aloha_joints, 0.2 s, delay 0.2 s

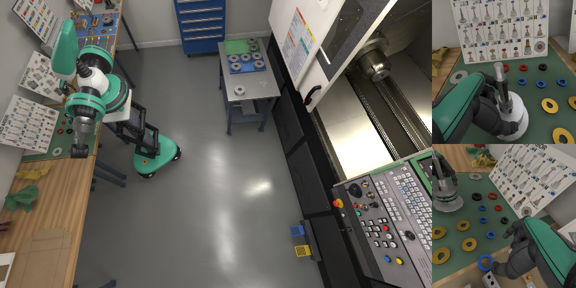R joints 38 60 -48 77 106 -61 -37, 469 -304 133, -26 24 -94, 75 66 -4, 34, tips 15 13 124, 15 81 125, 6 44 74, -10 41 66, -21 39 60. L joints 35 37 -78 115 0 -64 111, 394 -14 99, 13 -48 -87, -97 -26 0, 45, tips 15 -6 125, 15 -89 125, 6 -43 71, -10 -40 64, -21 -39 58. Torso joints 428. Base. Camera -684 943 1361, -4 -43 -90, -99 13 -2
[0.616, 0.649, -1.370, 2.009, -0.009, -1.118, 1.937, 0.47, 0.015, -0.006, 0.125, 0.015, -0.089, 0.125, 0.006, -0.043, 0.071, -0.010, -0.040, 0.064, -0.021, -0.039, 0.058, 0.669, 1.040, -0.844, 1.347, 1.849, -1.069, -0.650, 0.36, 0.015, 0.013, 0.124, 0.015, 0.081, 0.125, 0.006, 0.044, 0.074, -0.010, 0.041, 0.066, -0.021, 0.039, 0.060, 0.428, 0.000, 0.000, 0.000]

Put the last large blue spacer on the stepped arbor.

[0.641, 0.860, -1.346, 2.142, 0.088, -1.023, 1.865, 0.50, 0.015, -0.004, 0.124, 0.015, -0.091, 0.125, 0.006, -0.044, 0.075, -0.010, -0.040, 0.066, -0.021, -0.039, 0.060, 0.456, 1.176, -0.927, 1.615, 1.506, -0.565, -0.250, 0.36, 0.015, 0.013, 0.124, 0.015, 0.081, 0.125, 0.006, 0.044, 0.074, -0.010, 0.040, 0.066, -0.021, 0.039, 0.060, 0.429, 0.000, 0.000, 0.000]
